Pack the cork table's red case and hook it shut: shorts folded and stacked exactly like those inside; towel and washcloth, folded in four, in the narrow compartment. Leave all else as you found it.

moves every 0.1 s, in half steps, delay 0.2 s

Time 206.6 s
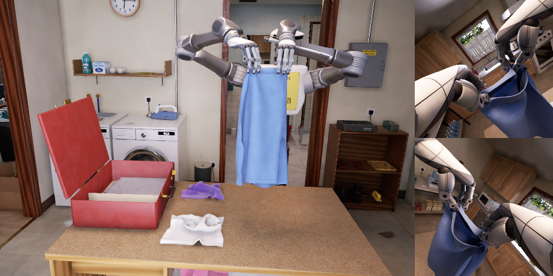C516 R544523570522595477551469420000t519552632i527566637m507563638r488553631e475503675 L572524574491595470513531594000t519447630i527435636m507437636r489443632e664518621

Rt504533479 Lt503472483
Rt504533479 Lt503472483
Rt504533479 Lt503472483
Rt504533479 Lt503472483
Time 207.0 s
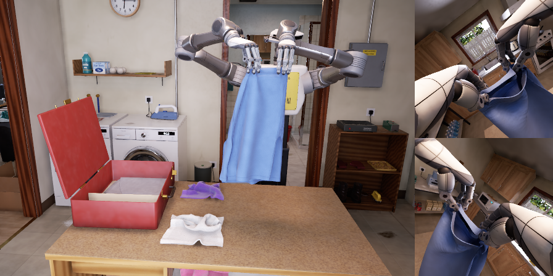C516 R545523569521595477552469420000t519552632i527566637m507563638r488553631e475503674 L574524574490595470512531594000t519447630i527435636m507437636r489443632e664518621

Rt504533479 Lt503472483
Rt504533479 Lt503472483
R508502502t504533479 L508502502t503472483
R505512504t504533479e504518493 L505512504t503472483e498518499
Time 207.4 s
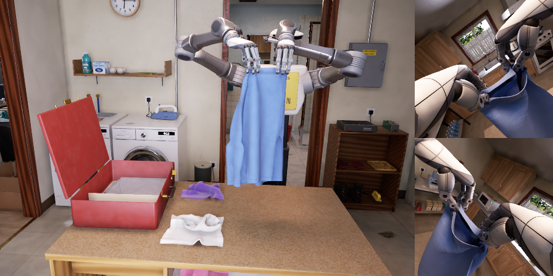C516 R544523570522595477551469420000t519552632i527566637m507563638r488553631e475503674 L573524574491595470513531594000t519447630i527435636m507437636r489443632e664518621

R503528503t504533479e504534493 L503528503t503472483e496534499
R501542504t504533479e504546493 L501544502t503472483e496548499
R501552502t504533479e502552492 L501554502t503472483e501554498
R503552503t504533479e502552492 L503552503t503472483e501554498
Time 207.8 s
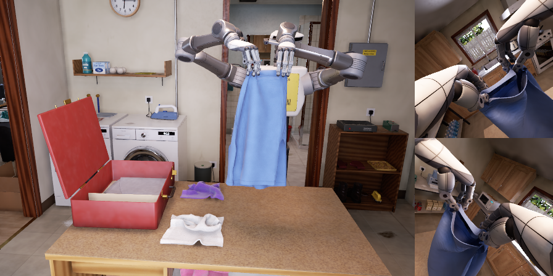C516 R545528570521595477552469420000t519552632i527566637m507563638r488553631e475508674 L573528574490595470513531594000t519447630i527435636m507437636r489443632e664524621

R503544503t504533479e504548493 L505542504t503472483e498548499
R505540505t504533479e504548493 L505540504t503472483e498548499
R503540505t504533479e504548493 L505540505t503472483e498548499
R503540503t504533479e504548493 L503542505t503472483e496548499
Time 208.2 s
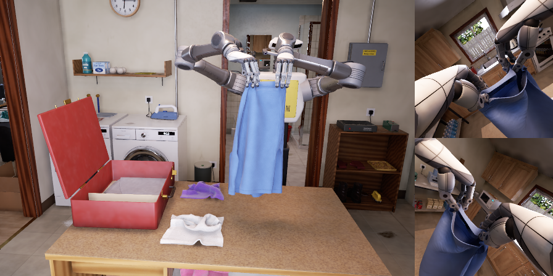C516 R545537569522595477552469420000t519552632i527566637m507563638r488553631e475516674 L573538574490595470513531594000t519447630i527435636m507437636r489443632e665531621

R501536502t504533479e504546493 L501538502t503472483e496546499
R503528503t504533479e507542491 L504530501t503472483e496538501
R503512503t504533479 L503512503t503472483
Rt504533479 Lt503472483
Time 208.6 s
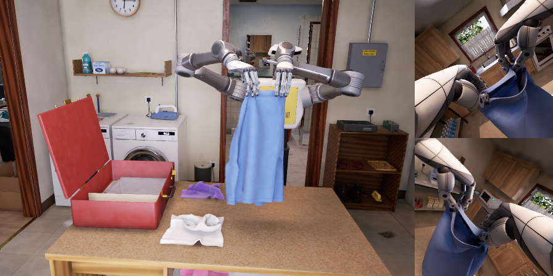C516 R545546570522595477552469420000t519552632i527566637m507563638r488553631e475525674 L573547574490595470513531594000t519447630i527435636m507437636r489443632e664541621

Rt504533479 Lt503472483
Rt504533479 Lt503472483
Rt504533479 Lt503472483
Rt504533479 Lt503472483
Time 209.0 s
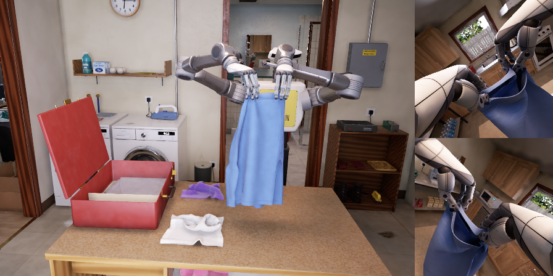C516 R545548570522595477552469420000t519552632i527566637m507563638r488553631e475528674 L573549574490595470513531594000t519447630i527435636m507437636r489443632e664543621

Rt504533479 Lt503472483
Rt504533479 Lt503472483
Rt504533479 Lt503472483
Rt504533479 Lt503472483
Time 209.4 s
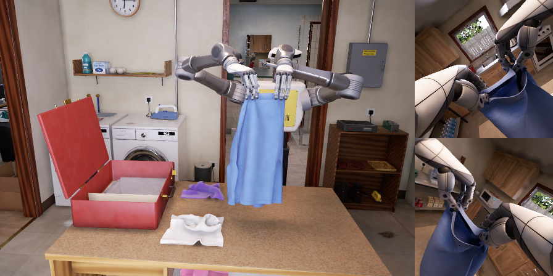C516 R545548569522595477552469420000t519552632i527566637m507563638r488553631e475528674 L573549574490595470513531594000t519447630i527435636m507437636r489443632e664543621

Rt504533479 Lt503472483
Rt504533479 Lt503472483
Rt504533479 Lt503472483
Rt504533479 Lt503472483
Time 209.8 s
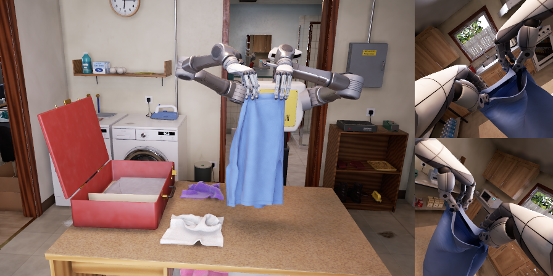C516 R545548570522595477552469420000t519552632i527566637m507563638r488553631e475528674 L573549574490595470513531594000t519447630i527435636m507437636r489443632e664543621

R512498495500502500500t504533479 L512498493500502500500t503472483
R526498482500506500500t504533479 L525500476500504500500t503472483
R537500471499508502500t504533479 L537502463500506500500t503472483
R540500468499508502500t504533479 L543504458499508502500t503472483
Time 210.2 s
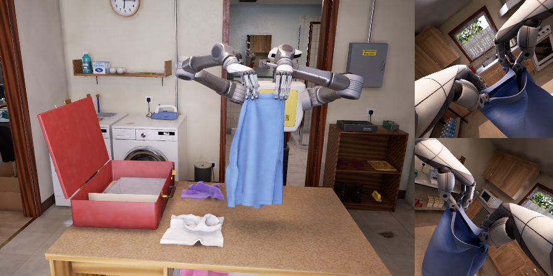C516 R545548569522595477551469420000t519552632i527566637m507563638r488553631e475528674 L573549574491595470513531594000t519447630i527435636m507437636r489443632e665543621

R540502468500506500500t504533479 L540502459499508502500t503472483
R536500468498508499500t504533479 L535500462500508500500t503472483
R533500470498508499500t504533479 L535500464500508500500t503472483
R535498472498508501500t504533479 L535502462498508499500t503472483
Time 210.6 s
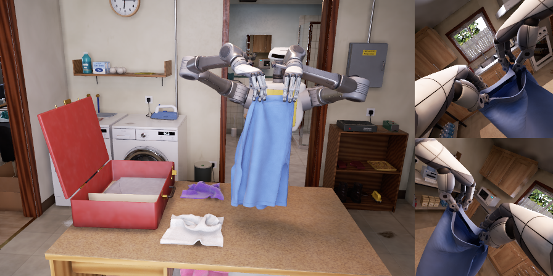C516 R553549561520595477547470417000t519552632i527566637m507563638r488553631e483527665 L581550564488595471518531593000t519447630i527435636m507437636r489443632e673546621

R537500471498508501500t504533479 L538502461498506501500t503472483
R538500469498508499500t504533479e543496466 L538502461499506502500t503472483
R538500469500508500500t504533479 L538502461500506500500t503472483
R538498469500508500500t504533479 L538500461500508500500t503472483
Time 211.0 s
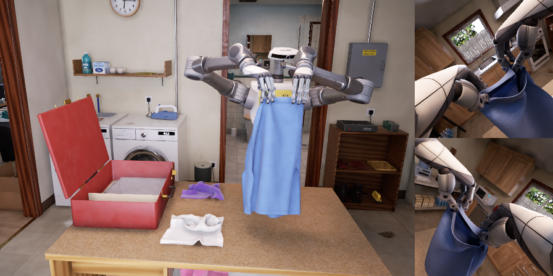C516 R560550554518595475542470414000t519552632i527566637m507563638r488553631e490526659 L588551555487595471523531592000t519447630i527435636m507437636r489443632e678549621

R536500468498508501500t504533479 L535500462500508500500t503472483e518504503
R535502470498508501500t504533479 L535502462498508501500t503472483
R535502470498508499500t504533479 L533502462498506501500t503472483
R533504472498508499500t504533479 L531506463500506500500t503472483
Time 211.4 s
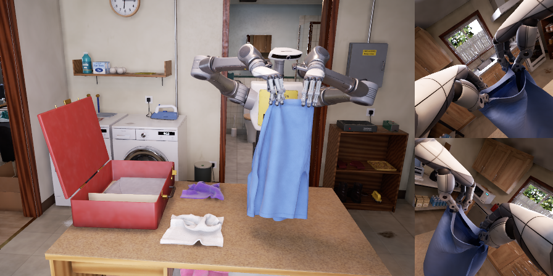C516 R566550548517595475537470412000t519552632i527566637m507563638r488553631e496526655 L594551548486595473528530591000t519447630i527435636m507437636r489443632e681550622

R524510472498506499500t504533479 L526510466500506500500t503472483
R518516474500504500500t504533479 L521516469500506500500t503472483
R513522475500504500500t504533479 L514522471t503472483
R513524477498504501500t504533479 L510526472498504499500t503472483
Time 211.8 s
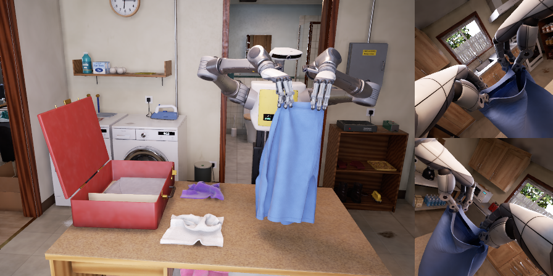C516 R573552541516595473533470411000t519552632i527566637m507563638r488553631e504527649 L601553539485595473532530590000t519447630i527435636m507437636r489443632e684551622

R508526477498504501500t504533479 L509528474t503472483
R508528479498504499500t504533479 L509528475498504501500t503472483
R509528484500504500500t504533479 L508528479499504502500t503472483
R510528488500504500500t504533479e523516486 L508530486t503472483
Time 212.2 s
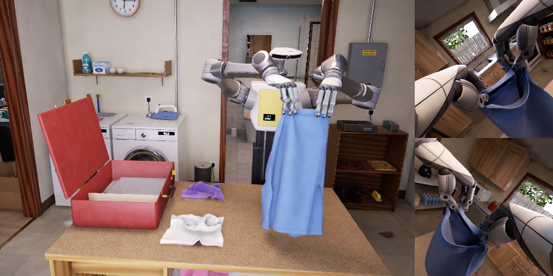C516 R575558534514595473531470410000t519552632i527566637m507563638r488553631e510531644 L603559532484595473535531589000t519447630i527435636m507437636r489443632e683555621

R508528502t504533479 L509528498500502500500t503472483
R507530519502502501500t504533479 L508530515502502499500t503472483
R505530533t504533479 L506530531t503472483
R506530539504500501500t504533479 L503530540505500497500t503472483e523514506
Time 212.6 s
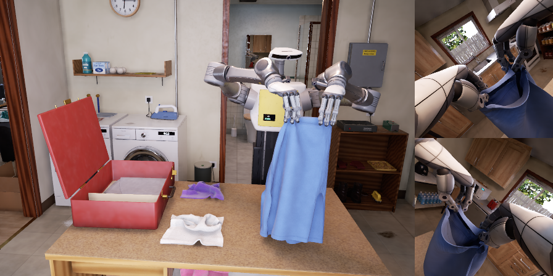C516 R577564532514595473529470409000t519552632i527566637m507564638r488553631e512532643 L605565529483595474536531588000t519447630i527435636m507437636r489443632e684559621

R504530545504500501500t504533479 L504530545t503472483
R504530545504500501500t504533479 L505528543505500497500t503472483
R503528542504500501500t504533479 L505528543t503472483
R505526543504500501500t504533479e486502505 L505528543504500499500t503472483
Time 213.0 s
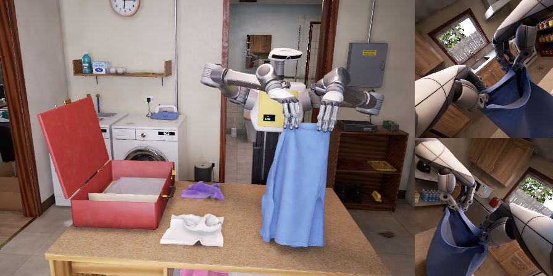C516 R578571540513596475528472408000t519552632i527566637m507564638r488553631e506535645 L606573537484596476537528589000t519447630i527435636m507437636r489443632e691563623

R505526543504500501500t504533479 L505528543504500499500t503472483
R504526545504500501500t504533479 L505526543t503472483
R505526543504500501500t504533479 L505526543502500499500t503472483
R505524543504500501500t504533479 L503526542505500497500t503472483
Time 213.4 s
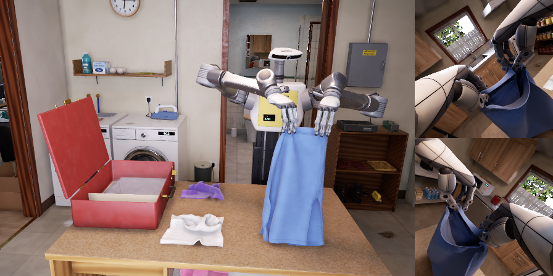C516 R579577547512597477528474408000t519552632i527566637m507564638r488553631e502535647 L607578544485596479537526589000t519447630i527435636m507437636r489443632e695565624

R505526543504498501500t504533479 L503526542t503472483
R505526543504500501500t504533479 L505526543504500499500t503472483
R505526543504500501500t504533479 L505526543504502499500t503472483
R507528543504500501500t504533479 L505526543t503472483
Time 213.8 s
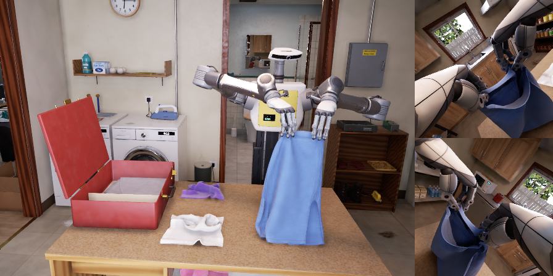C516 R580583556512597479529477407000t519552632i527566637m507563638r488553631e497537649 L608585553486597481537523590000t519447630i527435636m507437636r489443632e701570626

R505530543504500501500t504533479e493504502 L505530543503500497500t503472483
R505532543504500501500t504533479e491508502 L505532543t503472483
R504532545t504533479e489516501 L505534543504500499500t503472483
R504536545504500501500t504533479e490524499 L505536543t503472483
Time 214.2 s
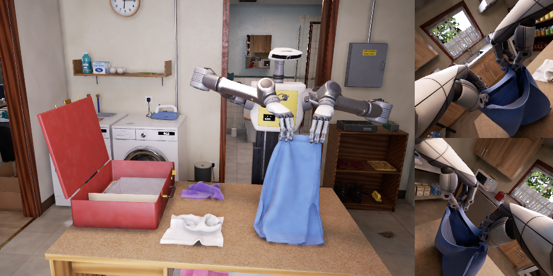C516 R581590565511598482529479406000t519552632i527566637m507563638r488553631e494539650 L609591562487598483538521590000t519447630i527435636m507437636r489443632e705573628

R505538543t504533479e492520500 L504538545t503472483
R505538543t504533479 L504538545502500499500t503472483
R504538545502500501500t504533479 L507536543t503472483
R504536545504500501500t504533479 L505536543502500499500t503472483
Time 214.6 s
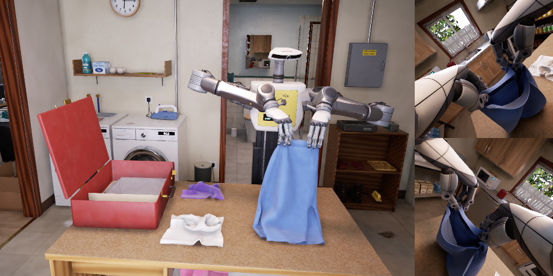C516 R582596572510598483529481406000t519552632i527566637m507563638r488553631e492542651 L610598569487598484538520590000t519447630i527435636m507437636r489443632e708577630

R505536543t504533479 L504538545t503472483
R505536543t504533479 L504536545502500499500t503472483
R505538543502500501500t504533479 L505538543t503472483
R505536543504500501500t504533479 L505536543502502499500t503472483e508514508
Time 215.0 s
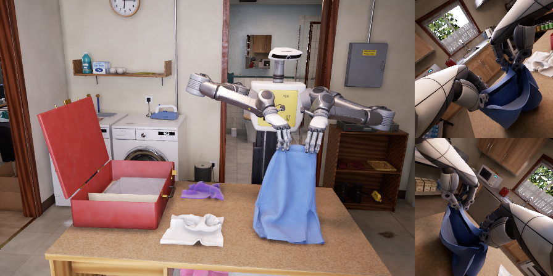C516 R583604581510598484529482406000t519552632i527566637m507563638r488553631e490546651 L611606578488598485538519591000t519447630i527435636m507437636r489443632e711582632

R504538545t504533479 L505538543503502497500t503472483e508514508
R506536545504498501500t504533479 L505536543504500499500t503472483
R504538545t504533479e499522498 L504536545t503472483
R505538543t504533479e499520498 L504538545502500499500t503472483
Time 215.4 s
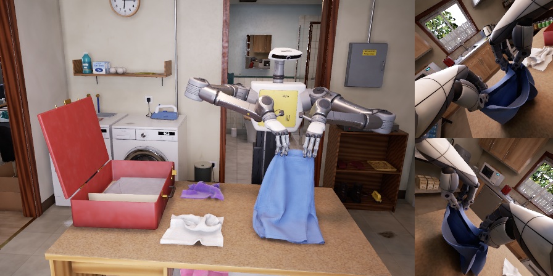C516 R584614591510599486529484406000t519552632i527566637m507563638r488553631e488553651 L612615587489599487538516591000t519447630i527435636m507437636r489443632e714587635

R505538543502500501500t504533479e501526496 L505538543t503472483
R505536543504500501500t504533479 L505536543502500499500t503472483
R504526532t504533479 L503528534t503472483
R503512519t504533479 L502514517502500499500t503472483
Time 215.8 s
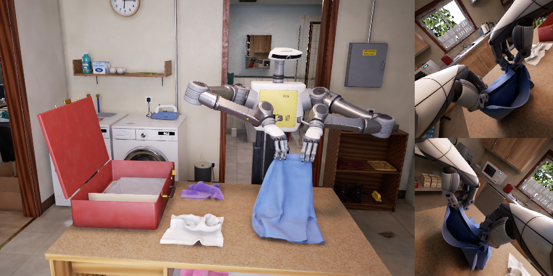C516 R585622599509599488530485406000t519552632i527566637m507563638r488553631e487558650 L613623596489599488538515591000t519447630i527435636m507437636r489443632e716593638

Rt504533479 Lt503472483
R499498502t504533479 Lt503472483
Rt504533479 Lt503472483
Rt504533479 Lt503472483
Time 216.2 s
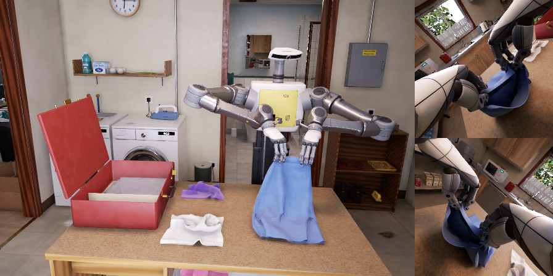C516 R586624602509599489530486405000t519552632i527566637m507563638r488553631e487560650 L613626599490599489538514591000t519447630i527435636m507437636r489443632e716594639

Rt504533479 Lt503472483
R498498501t504533479 L498498501t503472483
Rt504533479 Lt503472483
Rt504533479 Lt503472483
Rt504533479 Lt503472483
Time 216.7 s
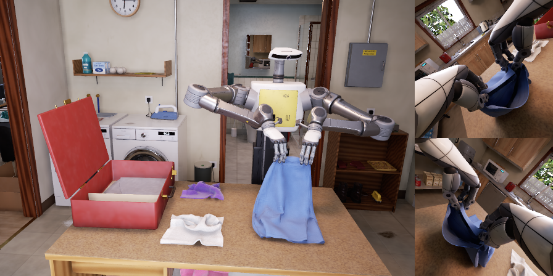C516 R585625602509599489530487405000t519552632i527566637m507563638r488553631e487560650 L613626599490599489538514591000t519447630i527435636m507437636r489443632e716595638

R499498504t504533479 Lt503472483
Rt504533479 Lt503472483
Rt504533479 Lt503472483
R500498500t504533479 L499498502t503472483
Rt504533479 L498498499t503472483 B499500500
R499498498t504533479 L499498496t503472483 B497500500
R497496495t504533479 L499498496t503472483 B496501500
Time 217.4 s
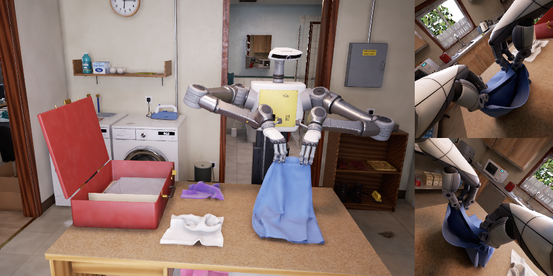C516 R585625602509599489530487405000t519552632i527566637m507563638r488553631e487560650 L613626598490599490538514591000t519447630i527435636m507437636r489443632e715595638

R498496493t504533479 L497496495t503472483 B495501500
R498496491t504533479 L498496491t503472483 B494501500
R499498489t504533479 L497498487t503472483 B493500501
R495498488t504533479 L495498486t503472483 B492501501
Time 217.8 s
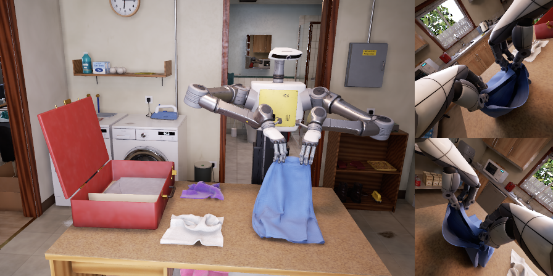C516 R585625602509599489530487405000t519552632i527566637m507563638r488553631e488559652 L613625598490599489538514591000t519447630i527435636m507437636r489443632e715594640

R495498486t504533479 L495498486t503472483 B491501500
R494498484t504533479 L496498484t503472483 B490501500
R497498482t504533479 L497498482t503472483 B489501500
R495498480t504533479 L495498480t503472483 B488501500
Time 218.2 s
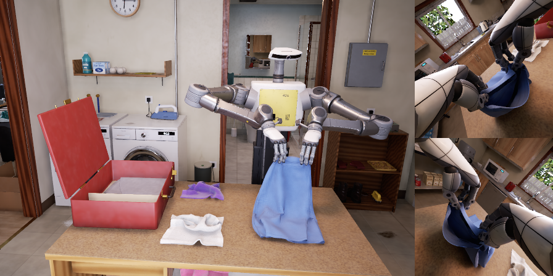C516 R585625602509599489530487405000t519552632i527566637m507563638r488553631e489559656 L613626598490599490538513591000t519447630i527435636m507437636r489443632e715594643

R496498478t504533479 L496498478t503472483 B487501500
R494496478t504533479 L496498478t503472483 B487501501
R492496475t504533479e507494496 L494498476t503472483 B486502501
R493498473t504533479e510494494 L493498473t503472483 B485502500
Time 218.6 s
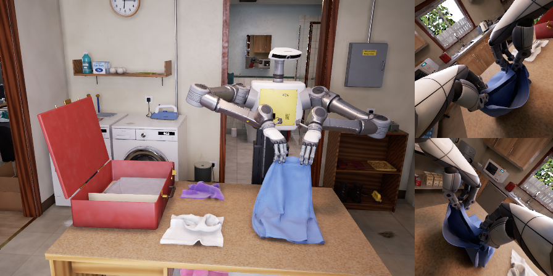C516 R586625602509599489530487406000t519552632i527566637m507563638r488553631e490559660 L613626599490599490538513591000t519447630i527435636m507437636r489443632e715594647

R495498474t504533479 L495498474t503472483 B485502500
R493496473t504533479 L495498474t503472483 B484501500
R493496471t504533479 L493496471t503472483 B484501501
R492498469t504533479 L492496469t503472483 B483501500
